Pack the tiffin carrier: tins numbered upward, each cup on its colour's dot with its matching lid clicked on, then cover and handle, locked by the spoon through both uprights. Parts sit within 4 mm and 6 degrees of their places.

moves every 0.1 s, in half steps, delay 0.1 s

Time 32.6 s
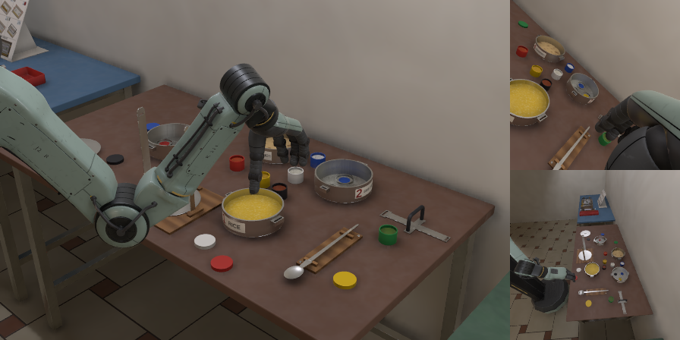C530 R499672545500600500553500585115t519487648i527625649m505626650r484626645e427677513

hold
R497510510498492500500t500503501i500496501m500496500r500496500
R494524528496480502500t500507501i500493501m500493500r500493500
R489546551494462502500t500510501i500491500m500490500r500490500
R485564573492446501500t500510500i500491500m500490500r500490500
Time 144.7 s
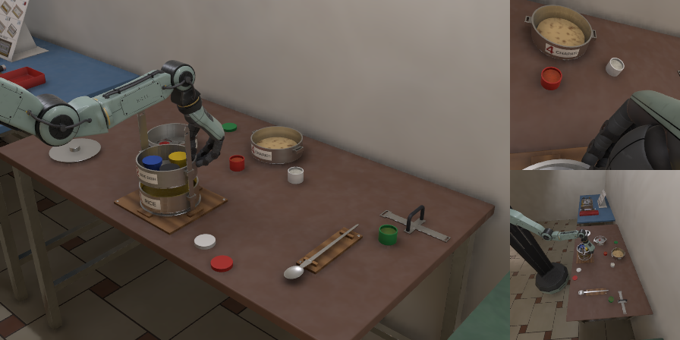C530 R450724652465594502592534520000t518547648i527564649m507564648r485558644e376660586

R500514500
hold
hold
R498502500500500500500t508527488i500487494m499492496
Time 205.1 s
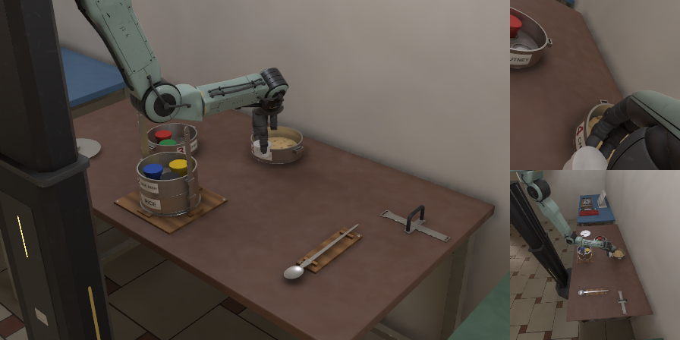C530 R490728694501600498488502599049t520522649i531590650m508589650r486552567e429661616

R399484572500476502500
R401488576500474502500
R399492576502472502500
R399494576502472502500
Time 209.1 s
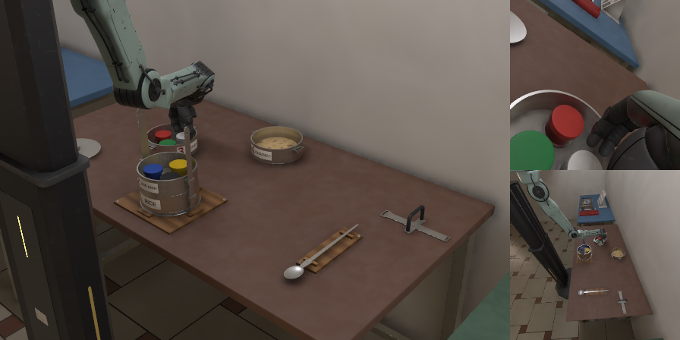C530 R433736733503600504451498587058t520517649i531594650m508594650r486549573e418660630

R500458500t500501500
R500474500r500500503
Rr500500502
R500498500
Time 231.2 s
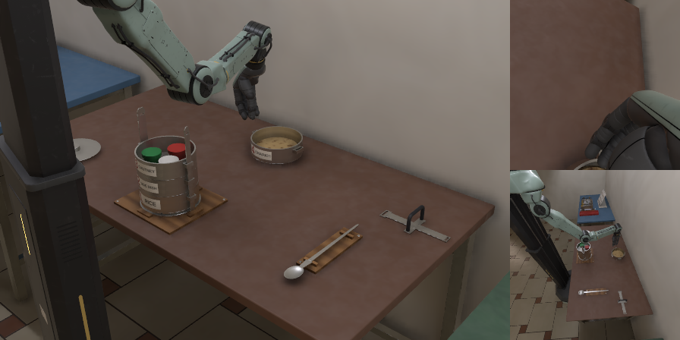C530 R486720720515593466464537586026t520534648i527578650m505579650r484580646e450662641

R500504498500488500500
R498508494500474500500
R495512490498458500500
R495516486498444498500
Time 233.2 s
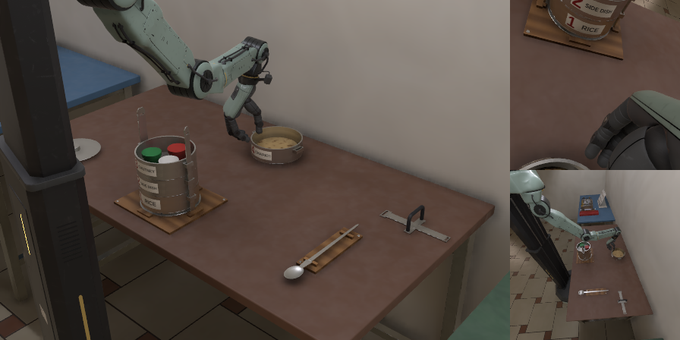C530 R487736713539591511412541475026t520534648i527578650m505579650r484580646e450659645

R500538500
R500532500
R500522500
R500512500502500500500
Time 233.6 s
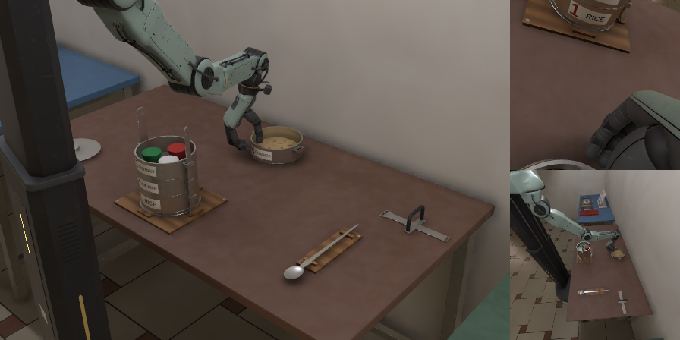C530 R487742713539591510412541475026t520534648i527578650m505579650r484580646e451658646

hold
hold
Rt500501500i500499500m500498500r500498500
Rt500504500i500495500m500495500r500495500
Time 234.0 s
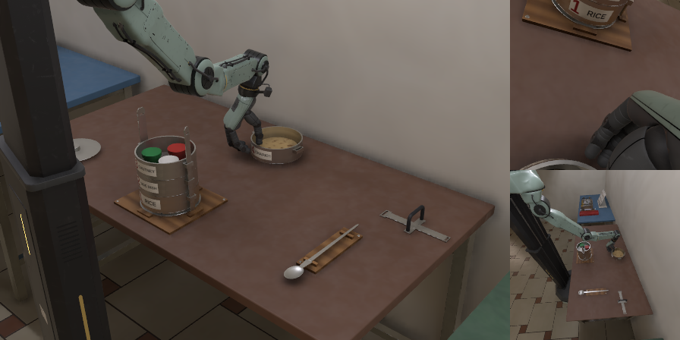C530 R487743713539591511412541475024t520534648i527577650m505578650r484579646e451658646

Rr500495500
Rt500503500i500495500m500495500r500495500
Rt500503500i500495500m500495500r500495500
Rt500503500i500495500m500495500r500495500
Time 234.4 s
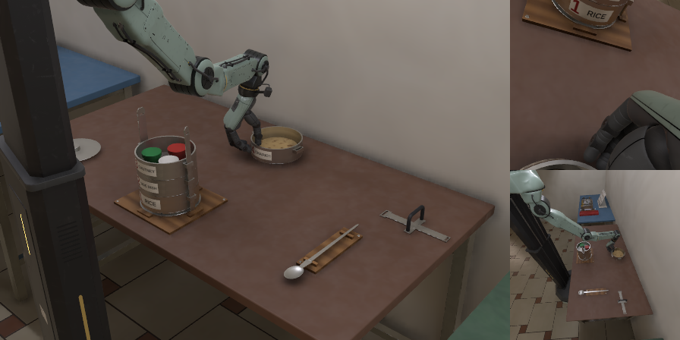C530 R487743713539591511412541475013t520539648i527571650m505571650r484572646e451658646

Rt500503500i500495500m500495500r500494500
Rt500503500i500495500m500495500r500494500
Rt500504500i500494500m500495500r500494500
Ri500498500m500498500r500495500
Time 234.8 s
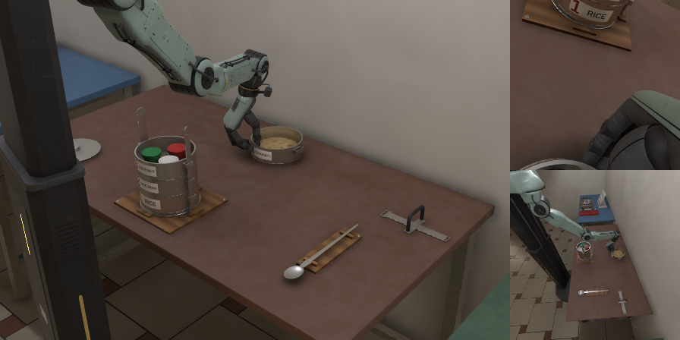C530 R487743713539591511412541475005t520542648i527566651m505566650r483565646e451658646

Rt499504500i500500499m500501499
Rt501512496i500491497m500496498r500496500
Rt503525490i499483493m500491496
Rt505534484i499477490m501488495
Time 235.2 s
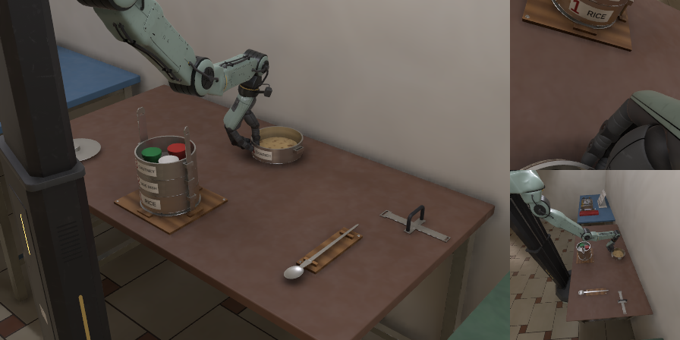C530 R487743713539592511412540475000t520545648i527563650m505565649r483560646e451658646

hold
Rt505533484i500478490m501489495r500499500
hold
hold
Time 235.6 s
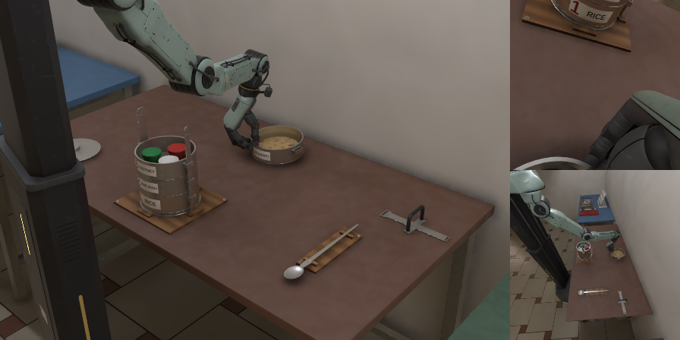C530 R487743713538592511412540475000t520546648i527563650m506564649r483559646e451658646

hold
hold
R502498500
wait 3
R500484500
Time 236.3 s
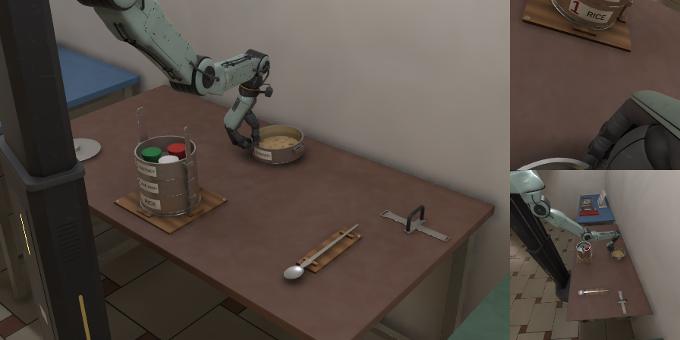C530 R488743713538592511412540475000t520546648i527563650m506564649r483559646e451657646

R500468500
R500458500
R498452500
R498456500
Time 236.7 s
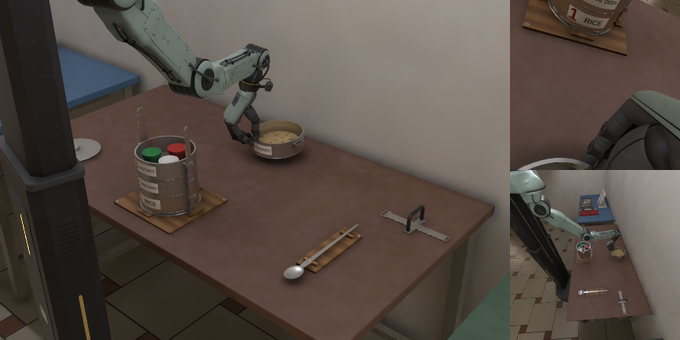C530 R488736713538592511412540475000t520546648i527563650m506564649r483559646e450659645

R500466500
R500482500
R500492500
hold
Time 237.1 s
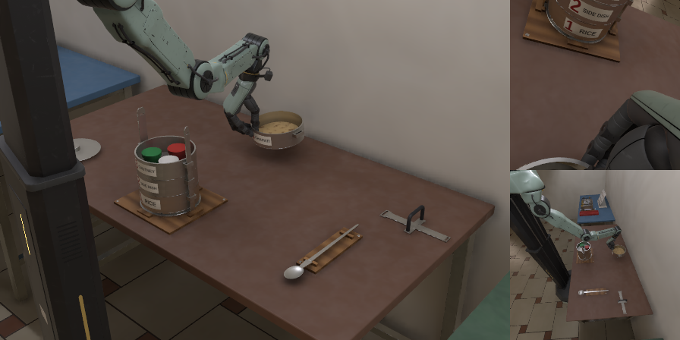C530 R487730713538592511412540475000t520546648i527563650m506564649r483559646e450660644

hold
R496492504500508496500
R493484512500516496500
R487476519502524498500
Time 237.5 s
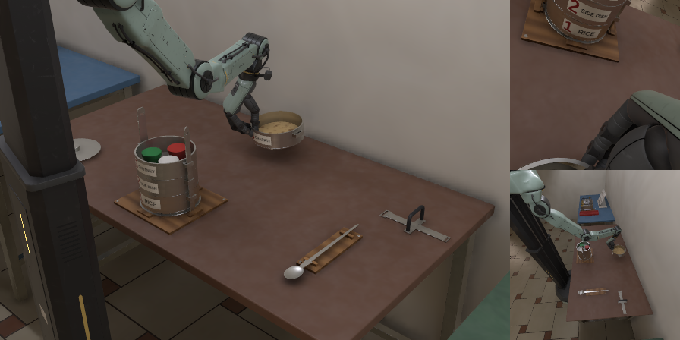C530 R487729714539591509411540479000t520546648i527563650m506564649r483559646e450659645

R485470523502532500500
R482468525500536500500
R482466525500536498500
R482466525502536498500
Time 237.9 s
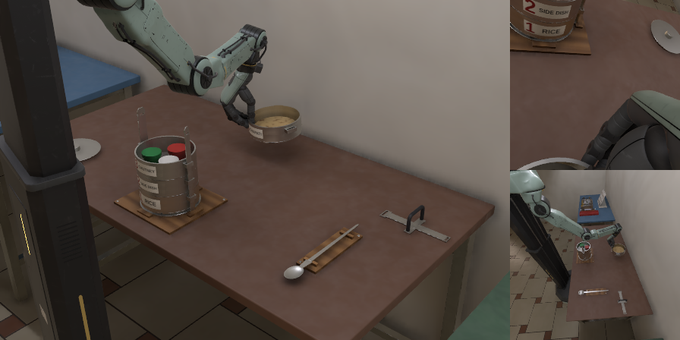C530 R484723719540592499408540501000t520546648i527563650m506564650r483559646e449657648

R482466525502536500500
R482466527500536500500
R484466525500536498500
R484464525500536498500
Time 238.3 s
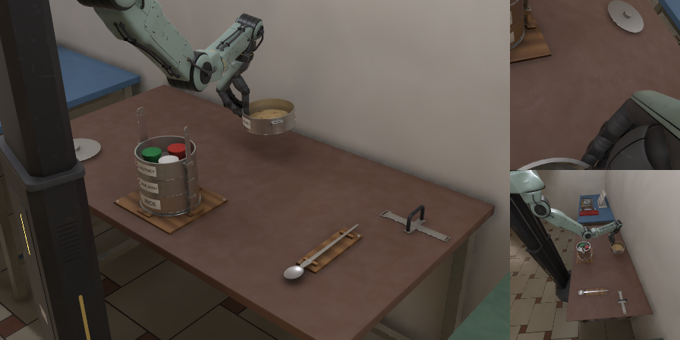C530 R479715724537592487413539530000t520546648i527563650m506564649r483559646e449655650

R485464523502536500500t504532485m500489494
R485464523502536500500
R485466523500536498500
R485464523500536498500
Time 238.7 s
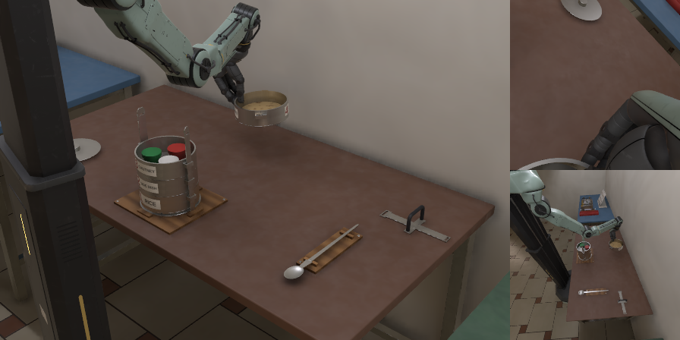C530 R476708729532592478425539554000t520546648i527563650m504563649r483559646e448654652

R485462521500534498500
R487464521500536498500
R487464521500536498500
R487462519500536500500
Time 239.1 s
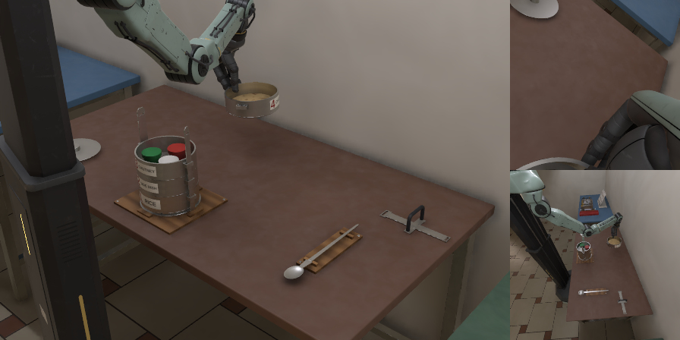C530 R473701734525592472440538571000t520546648i527563650m504563649r483559646e447652654

R485462519500536500500
R485462519500536498500
R487464519500536498500
R487462519500536500500
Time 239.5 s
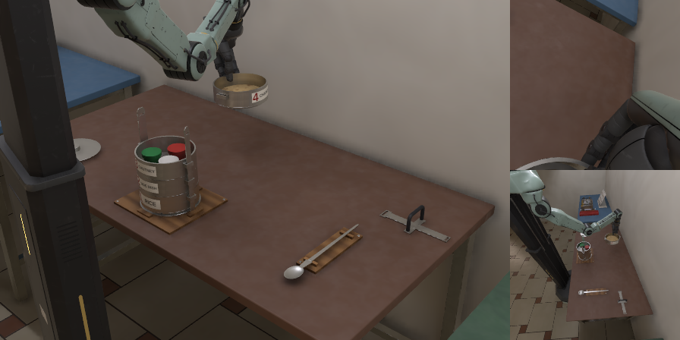C530 R469693738516593467462537585000t520546648i527563650m504563649r483559646e445651656

R487462519500534500500
R487462519500536498500
R487464517500536498500
R487462517500536500500
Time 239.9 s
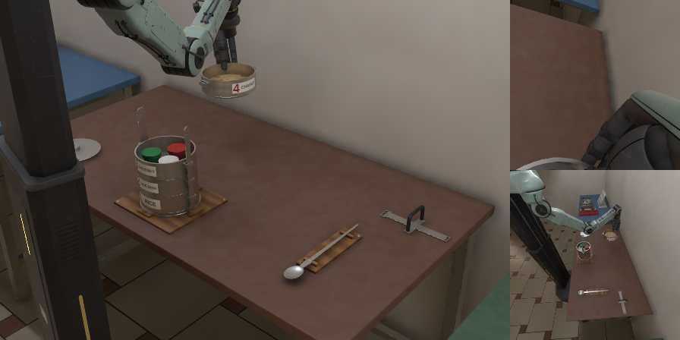C530 R466685742506593464487536592000t520546648i527563650m504563649r483559646e443649659

R487462519500536500500
R487462517498536500500
R487464517498536500500
R487462519500534500500
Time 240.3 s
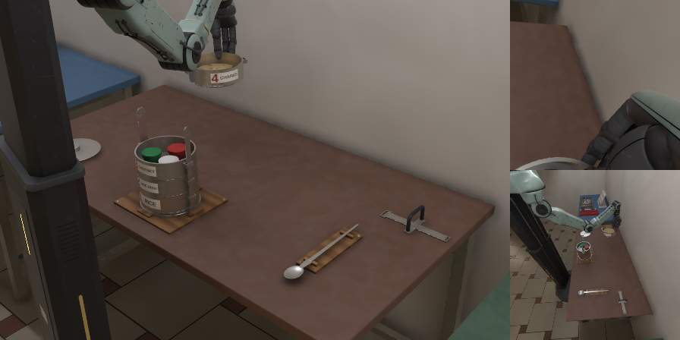C530 R463677746496594465514535593000t520546648i527563650m504563649r483559646e441646662

R487462517500534500500
R487466513498534500500t503532485i499477489m502490495
R489468513498530500500
R491476509500520500500
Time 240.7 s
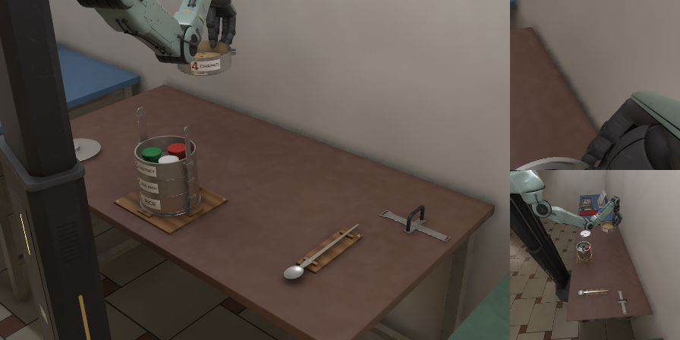C530 R459670750487594468537535586000t520546648i526563650m505563649r483559646e439642666

R496486504500510502500
R498494502498504502500
hold
hold
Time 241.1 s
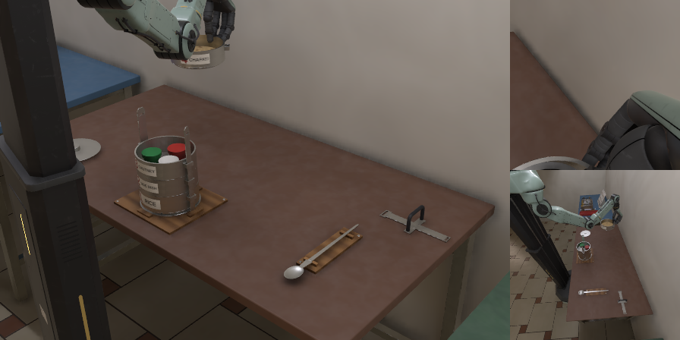C530 R458668751484594469544535583000t520546648i526563650m505563649r483559646e439641667

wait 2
R500496498
hold
R498498498
R498498498
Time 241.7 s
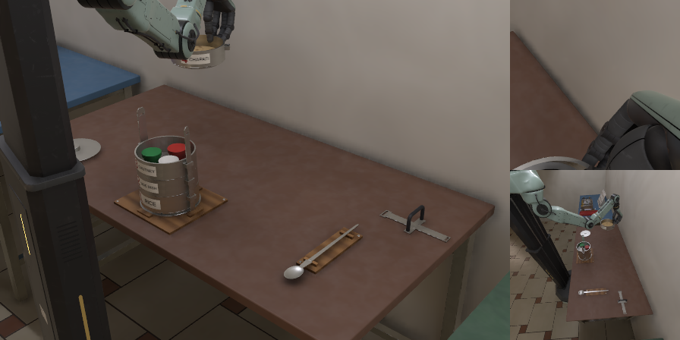C530 R458668751484594469544534583000t520546648i526563650m505563649r483559646e439641667

hold
Rt502532485
B497500497
B490500489
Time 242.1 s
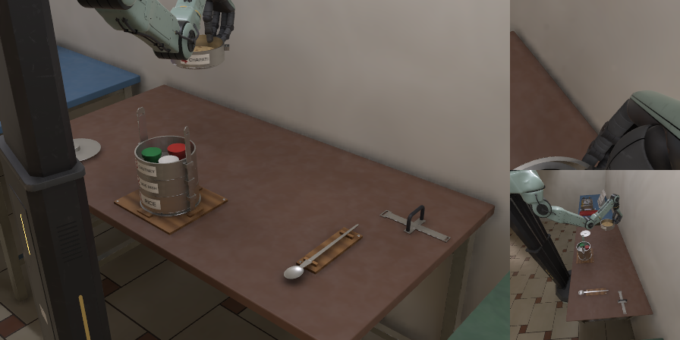C530 R459668750484594469544535583000t520546648i526563650m505563649r483559646e438641666

B479500478
R498494494 B467501467
B458502457
R498492494500502502500 B451502451
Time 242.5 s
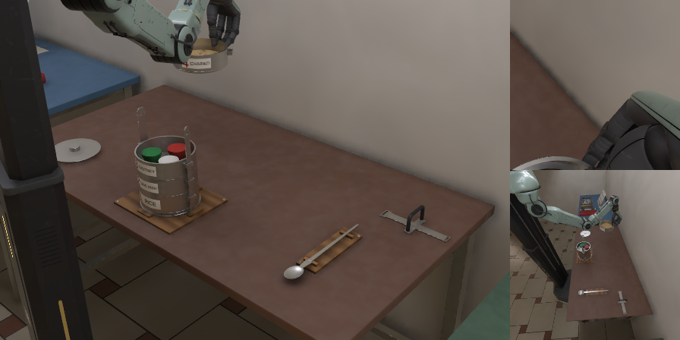C530 R464668738481594471552535578000t520546648i526563650m505563649r483559646e436641655

B447502448
B444503445
R498498500498500500500 B444503444
B447503448
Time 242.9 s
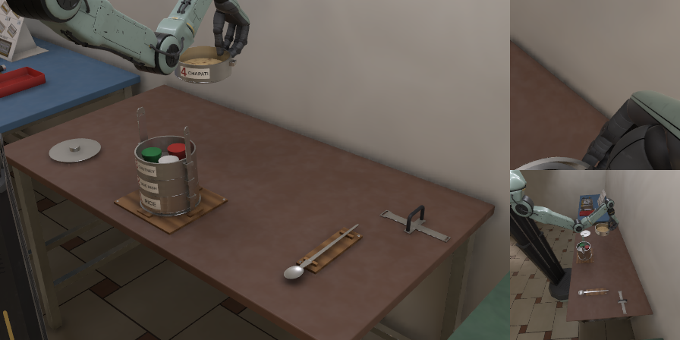C530 R469668713476594475564535568000t520546648i526563650m505563649r483559646e427641637

B453502453
B460502461
R504502504 B468501469
B479501480
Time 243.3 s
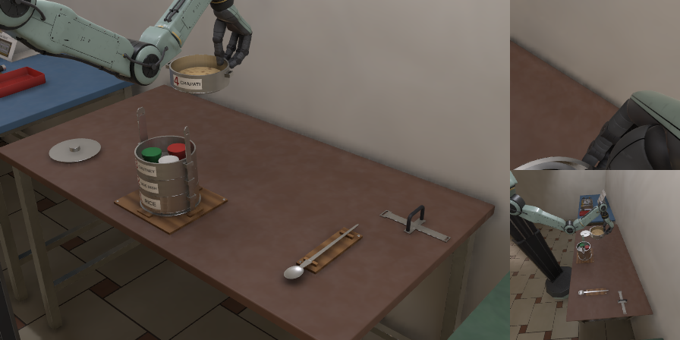C530 R469668694474594478573534560000t519546648i526563650m505563649r483559646e419641624

B490501491
R502498502 B493501495
B486501490
B474501481
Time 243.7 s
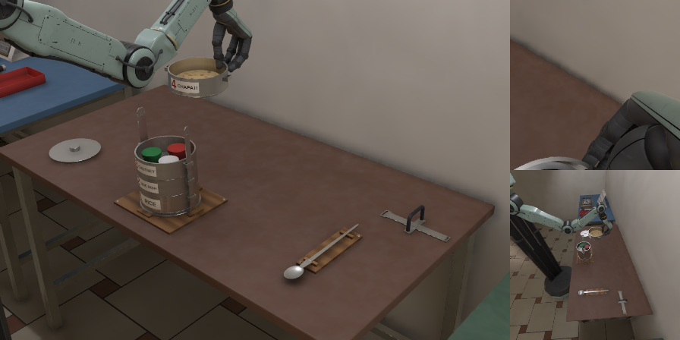C530 R470668690473594479574535557000t520546648i526563650m505563649r483559646e416641621

B463501475
R488490495 B455502470
B449502465
R502498498 B445502463
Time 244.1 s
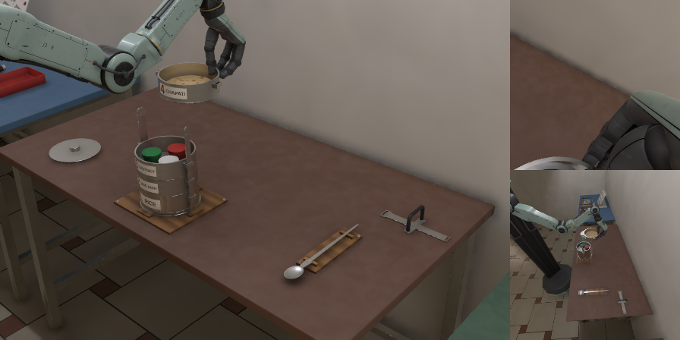C530 R461668673471594482580534549000t519546648i526563650m505563649r483559646e403641612

B446502463
B449502464
B454502469
B463501475
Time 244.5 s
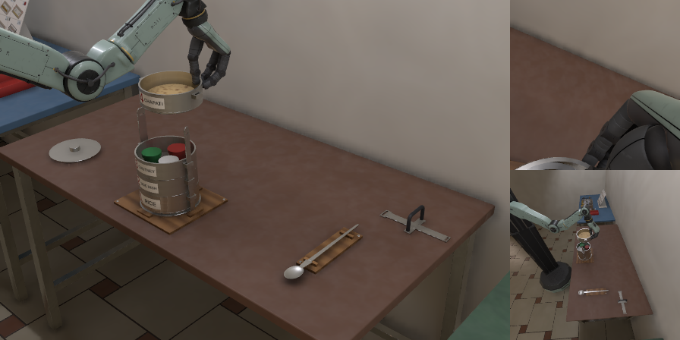C530 R452667659469594485585534541000t519546648i526563650m505563649r483559646e387641603

B474501483
R504502504 B485500490
hold
hold
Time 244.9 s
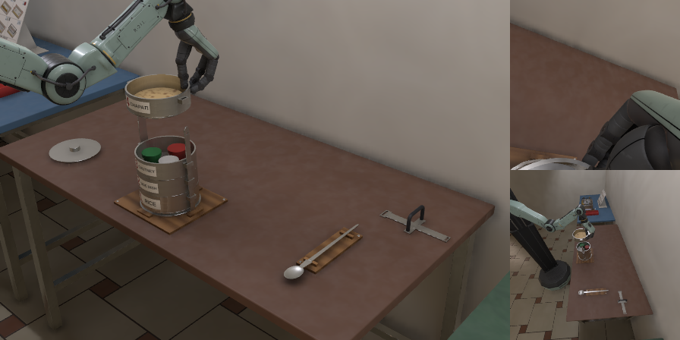C530 R447668656469594486586534538000t519546648i526563650m505563649r483559646e380641601

hold
hold
hold
hold
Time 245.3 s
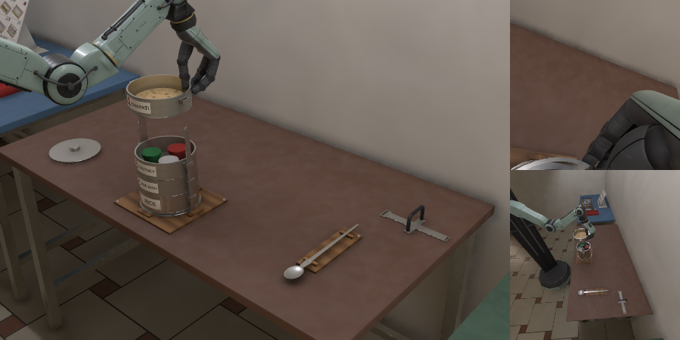C530 R448668655469594486586534538000t519546648i526563650m505563649r483559646e381641601

hold
hold
R502508498500510502500
R504518496500518502500t501532485
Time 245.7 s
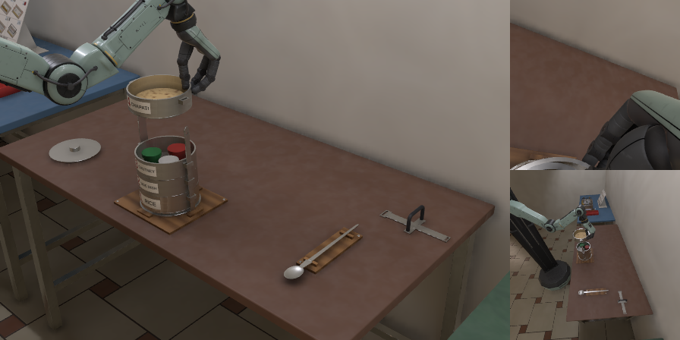C530 R449669655468594488588534533000t519546648i526563650m505563649r483559646e381642601

R504530498498514502500
R504538500
R502544500
R500540498500496502500
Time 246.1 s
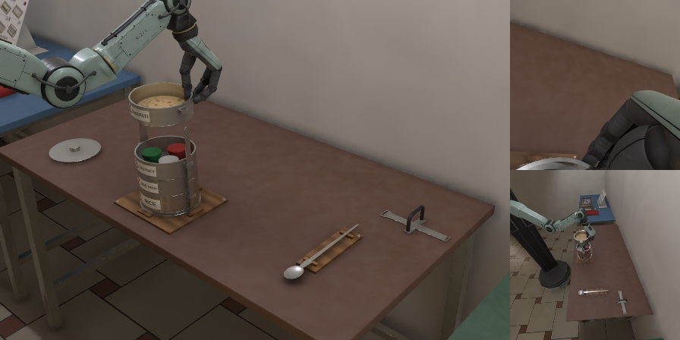C530 R450679655467594488589535529000t519546648i526563650m505563649r483559646e379644600

R498522498
hold
hold
hold
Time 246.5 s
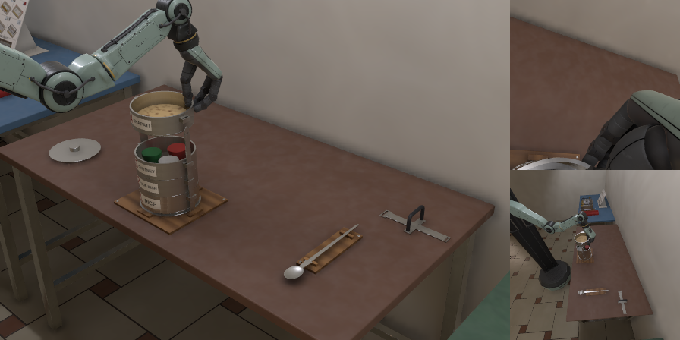C530 R449680655467594488589535531000t519546648i526563650m505563649r483559646e378645599

R500498500
hold
R500500500498500500500
R498506500498498498500
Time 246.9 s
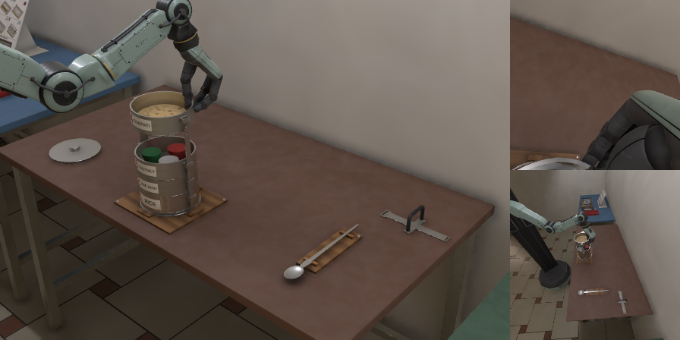C530 R450681655468594488589534531000t519546648i526563650m505563649r483559646e378645599

R496510500498498498500
R498510502496498498500
R500510502
R500514500
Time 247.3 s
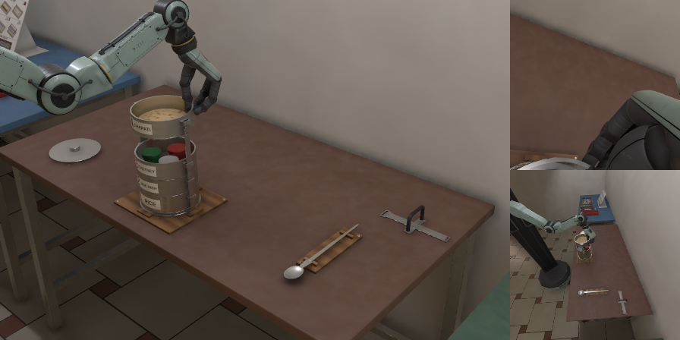C530 R449684655470594486589533531000t519546648i526563650m505563649r483559646e377647599

R498516498
R498514498
R500510500
R500504500
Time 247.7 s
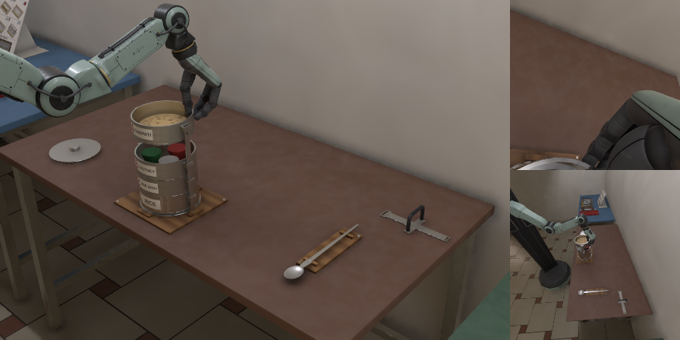C530 R449687655470594486589533531000t519546648i526563650m505563649r483559646e376648599

hold
hold
hold
R498516498
